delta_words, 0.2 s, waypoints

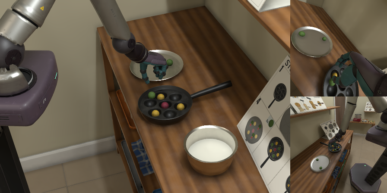R -44 1026 1403, 0 100 0, 81 0 58, 36, tips 15 20 124, 24 71 126, 7 71 125, -10 42 59, -22 40 54. Camera 1120, -5 62 78, 100 7 0

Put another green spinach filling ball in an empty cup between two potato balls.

R right 23 up 2 away 81 ccw 2 open 3t500499500i500503500m500504500r500500502l501499504
